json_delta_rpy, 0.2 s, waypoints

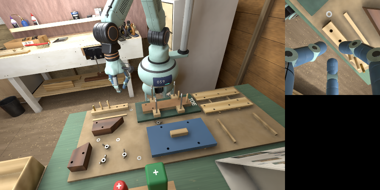R 355 -285 159, 1 1 -100, 34 -94 0, 22, tips 0 -19 147, 17 10 146, -17 9 147. Base. Camera 917 -214 522, -79 5 -61, 14 98 -11

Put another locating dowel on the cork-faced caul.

{"arm": {"position": {"x": -9.5, "y": -77.5, "z": -27.5}, "rotation": {"roll": -0.5, "pitch": 0.0, "yaw": -0.3}, "index": {"index_x": 0.0, "index_y": 0.1, "index_z": 0.0}, "middle": {"middle_x": 0.0, "middle_y": 0.2, "middle_z": -0.9}}, "base": {"forward": -0.5, "left": -0.5, "turn_left": 0.0}}
